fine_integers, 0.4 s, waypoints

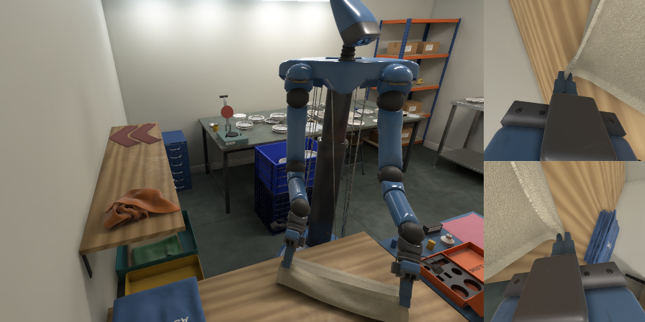R 725 -178 893, 73 -13 -67, 66 -12 74, 3. L 791 201 894, 73 -13 -67, -66 12 -74, 3. Base. Camera 1462 -144 1676, -87 -23 -44, -25 97 -2
72528,-17755,89259,18490,15467,6969,304,79134,20135,89406,-15832,18971,-8455,298,0,0,0

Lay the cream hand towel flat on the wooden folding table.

64567,-16781,86782,17934,15047,7340,42,70896,22033,86859,-15408,18395,-8986,0,7,5,1
